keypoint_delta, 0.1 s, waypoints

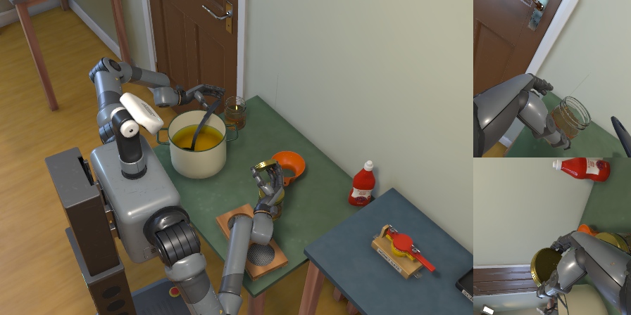R 109 1402 1182, -36 -45 82, 74 39 54, 82, tips 16 -1 124, 28 96 125, 6 98 125, -17 92 121. L -63 1536 1653, 89 36 -28, -30 -1 -95, 96, tips 17 13 122, 29 -106 124, 6 -107 124, -18 -107 121. Base. Camera 1644, 1 75 66, 100 -1 0

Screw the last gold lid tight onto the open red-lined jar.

R499500499512505510492493493t505544496i498472500m500483499r500500500 L510521502497498499499501488t500500500i500501500m500499500r500500500 B500500500
